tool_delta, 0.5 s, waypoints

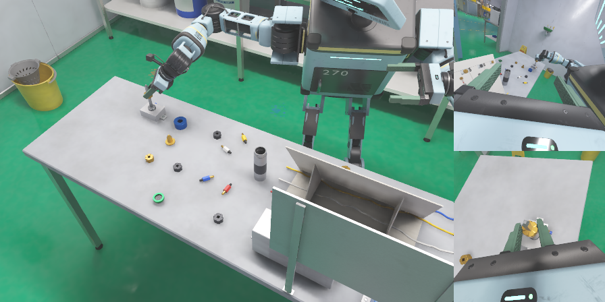R -370 956 1202, -71 70 5, 7 1 100, 31. L 425 692 863, -98 7 18, 17 -14 98, 110. Camera 1073, -4 74 67, 100 6 0

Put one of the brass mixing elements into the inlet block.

R464499537500501500523 L500500500500500500500
